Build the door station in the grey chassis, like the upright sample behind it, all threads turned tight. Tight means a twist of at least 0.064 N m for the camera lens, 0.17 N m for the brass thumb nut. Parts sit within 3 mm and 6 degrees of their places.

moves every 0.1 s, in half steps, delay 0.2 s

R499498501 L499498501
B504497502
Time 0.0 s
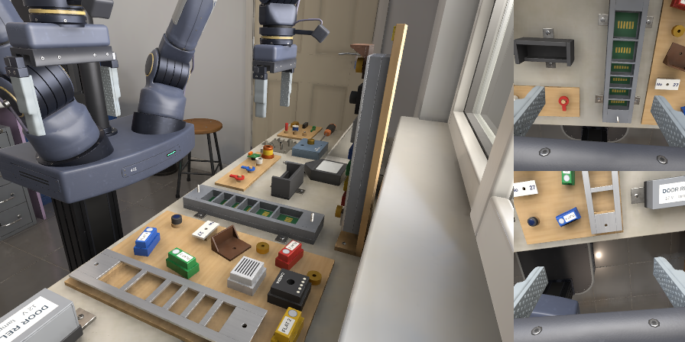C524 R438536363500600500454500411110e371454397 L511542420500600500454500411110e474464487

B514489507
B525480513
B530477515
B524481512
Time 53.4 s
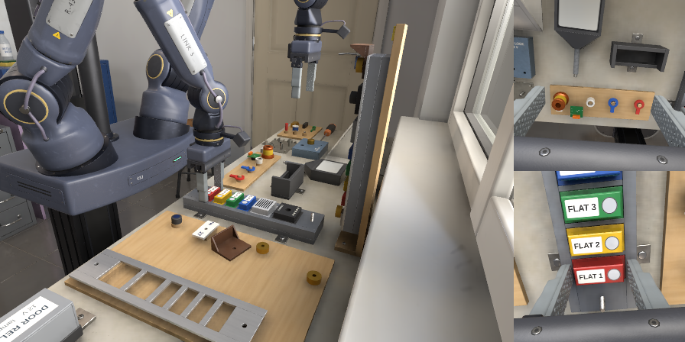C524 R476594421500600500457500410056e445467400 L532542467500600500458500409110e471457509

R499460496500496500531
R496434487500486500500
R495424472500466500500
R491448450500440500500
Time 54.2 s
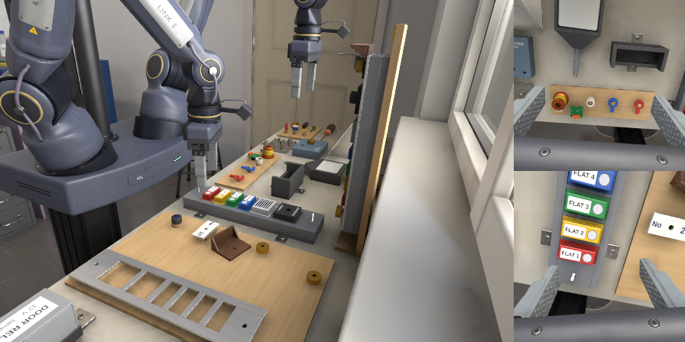C524 R475580411500600500495500400086e431461386 L532542467500600500458500409110e471457509

R489498428497414500500
R491500428499412499500
R489500428500412500500
R489500428500412500500
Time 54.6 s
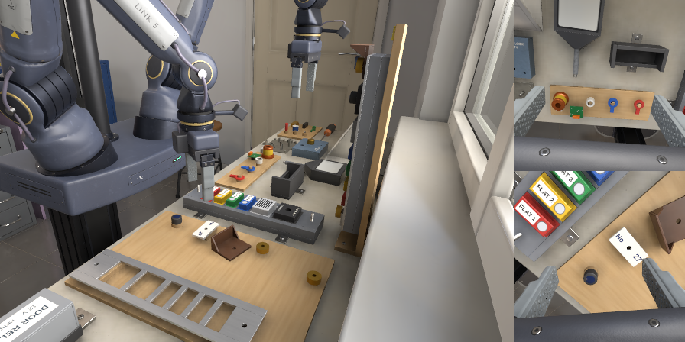C524 R474579396500600500554500416087e425463374 L532542467500600500458500409110e471457509

R489498428500412500500
R490498429499414499500
R490498429499412499500
R490500429500412500500
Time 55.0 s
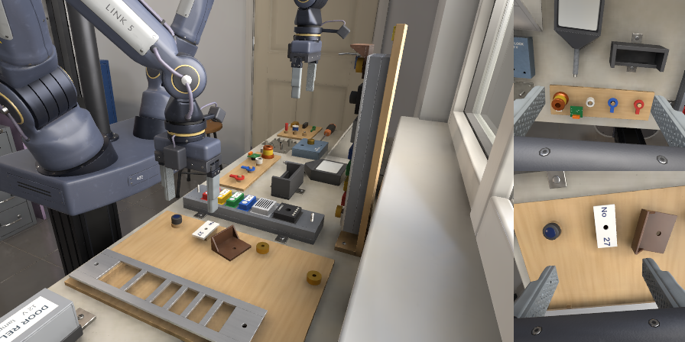C524 R472579381500600500593500464087e419465365 L532542467500600500458500409110e471457509

R489500428500412500500
R490500429499414499500
R489498428499412499500
R489498430500414500500
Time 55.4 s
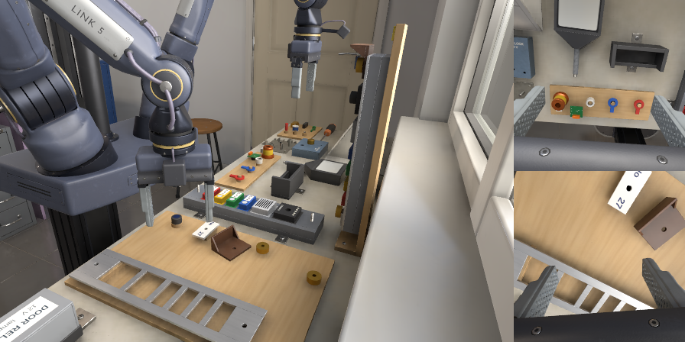C524 R470579366500600500597500526087e412468358 L532542467500600500458500409110e471457509

R490506432500416500500
R491524439499424499500
R492536455499444499500
R496536479500470500500
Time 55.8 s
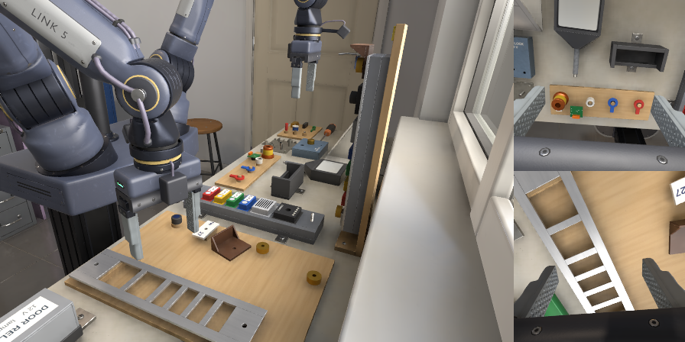C524 R468580351500600501564500577087e407472351 L532542467500600500458500409110e471457509

R499526496
hold
R499502501
hold
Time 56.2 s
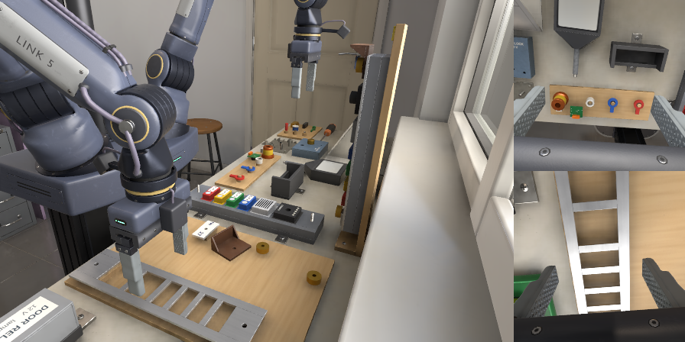C524 R468587345500600501541499591087e407478346 L532542467500600500458500409110e471457509

hold
R499510501
R497524503
R497536503
R497538503497502500500
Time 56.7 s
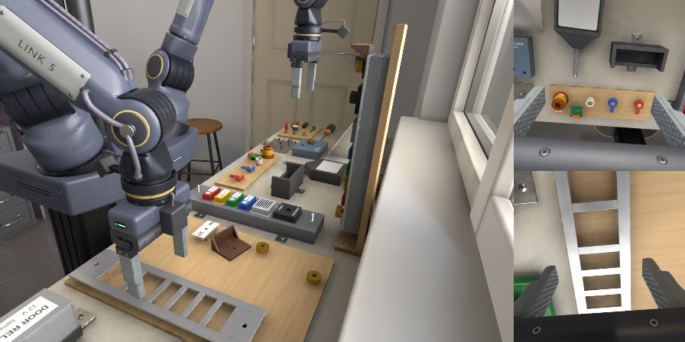C524 R468588345500600501542499591087e408478346 L532542467500600500458500409110e471457509

R499532501
R499522501500500500484e507518487
R499510501
R499504501
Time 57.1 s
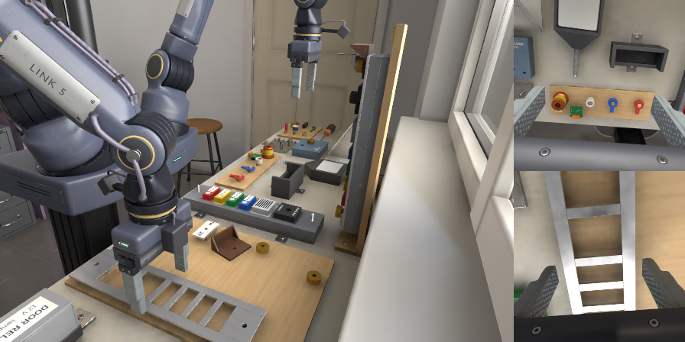C524 R467596345500600500542500591087e412482344 L532542467500600500458500409110e471457509

hold
hold
hold
hold
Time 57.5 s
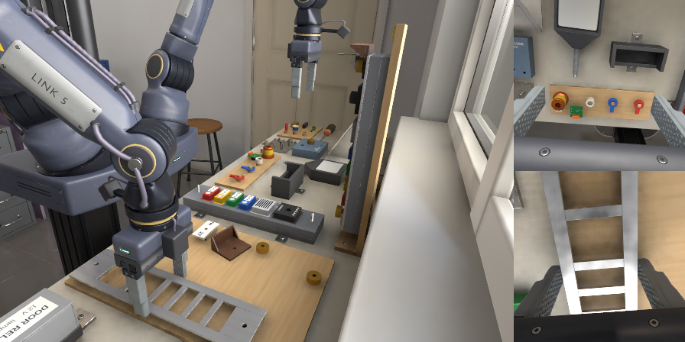C524 R467597345500600500542500591077e412483343 L532542467500600500458500409110e471457509

R499482501500500500490
R500460503500504500500
R505434514499520499500
R512422530500540500500
R523442550500564500500
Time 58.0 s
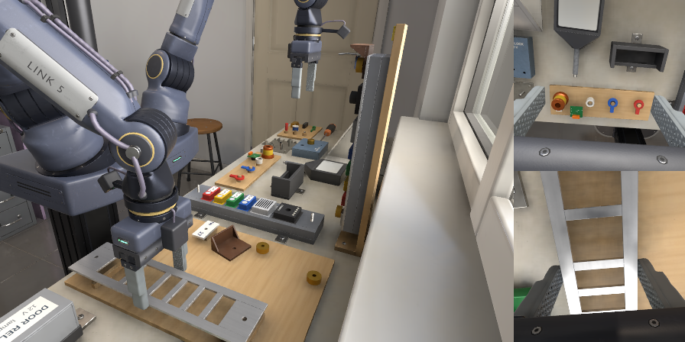C524 R468592345500600500544500590077e410481344 L532542467500600500458500409110e471457509

R531472561500582500500
R533494566500588500500
R534496567500592500500
R531498567500592500500
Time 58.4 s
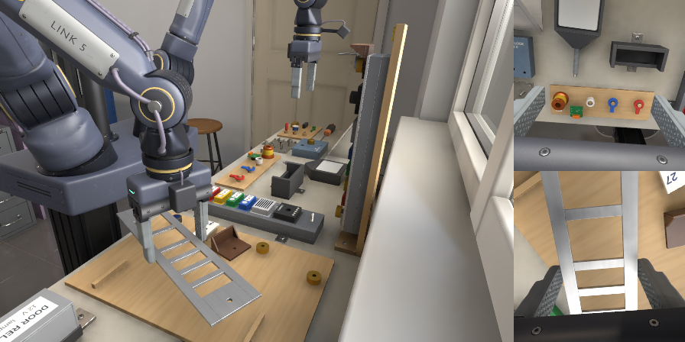C524 R473583356500600500582500558077e412474351 L532542467500600500458500409110e471457509

R533498569501592499500
R533498569501592499500
R534498567501592501500
R533498566501592501500
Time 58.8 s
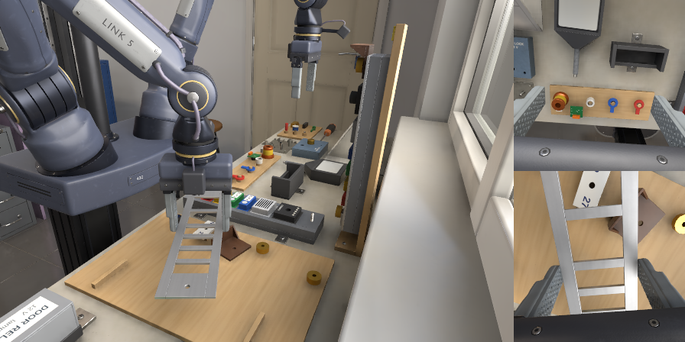C524 R480583370500600500600500495077e421471358 L532542467500600500458500409110e471457509

R533498566500594500500
R534498567500594500500
R533498569500592500500
R533498566500592500500
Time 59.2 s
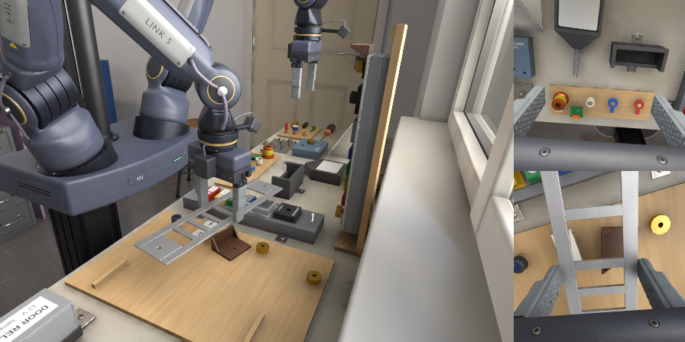C524 R487583383500600500575500434077e431470367 L532542467500600500458500409110e471457509

R533498566501592499500
R533498566501592499500
R530500566500592500500e537502559
R529506561500586500500e537508559
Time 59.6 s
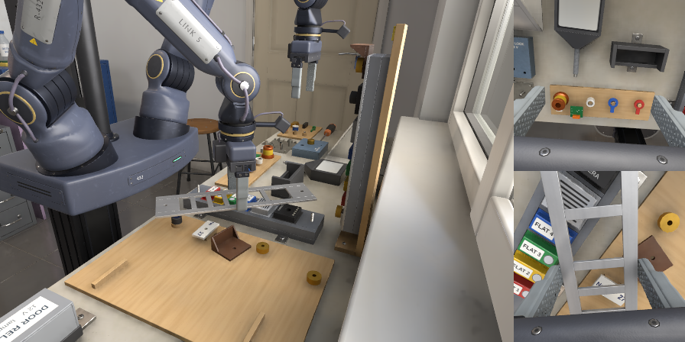C524 R494583397500600500518500402077e440469379 L532542467500600500458500409110e471457509

R526514553500574500500e536512554
R515520533500544500500e528514534
R504520513501518499500
R499514501
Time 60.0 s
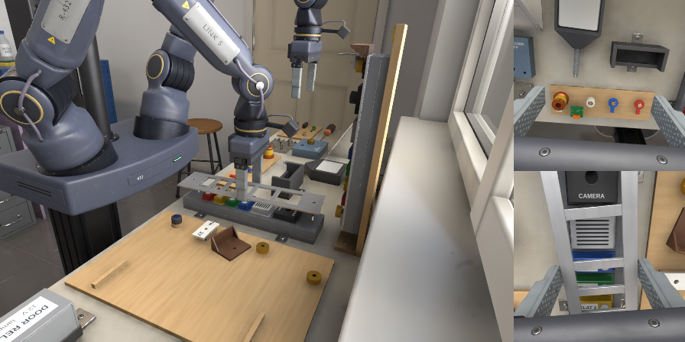C524 R500585409500600500462500407077e447470392 L532542467500600500458500409110e471457509

hold
hold
R497498500
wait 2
R499500499499502501500
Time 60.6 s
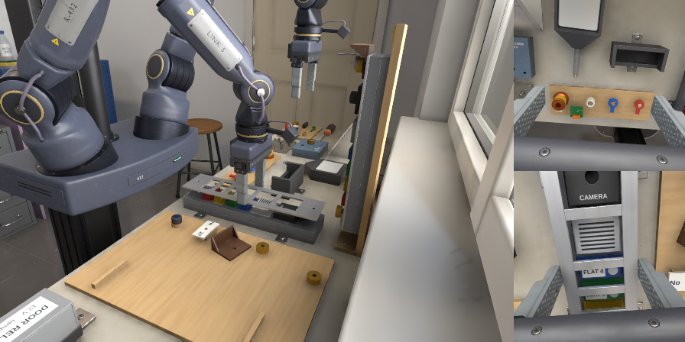C524 R500588410500600501459501409077e449471393 L532542467500600500458500409110e471457509

R497504500
R497508500
R497508500
R497508500
R497508500
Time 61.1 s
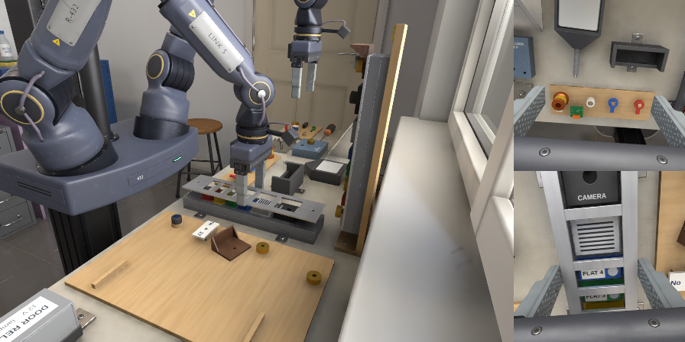C524 R500589410499600500458500409077e450472394 L532542467500600500458500409110e471457509

R497510500
R500510500
R500508500
R497508500
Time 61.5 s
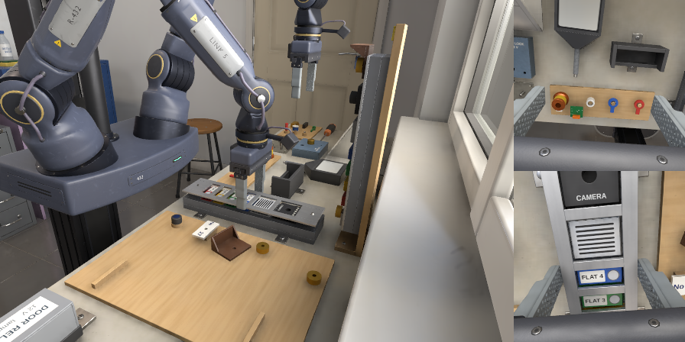C524 R500591410499600500458500409077e451473394 L532542467500600500458500409110e471457509

R497508500
R497508500
R499506499
hold
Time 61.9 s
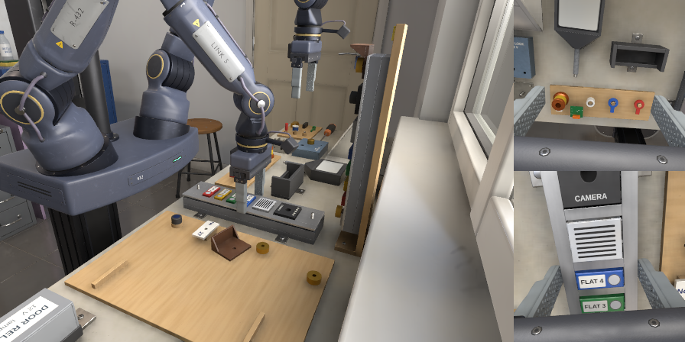C524 R500594410499600500458500409077e453474394 L532542467500600500458500409110e471457509

hold
R497500500500500500510
hold
hold
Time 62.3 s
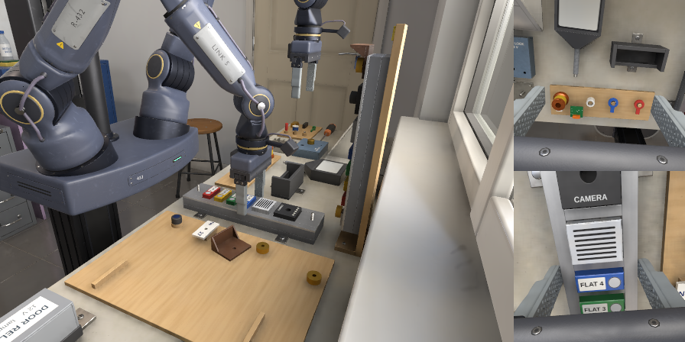C524 R500594410500600500458500409077e453475394 L532542467500600500458500409110e471457509

hold
hold
R500484500
R499466499500500500483
R493438496
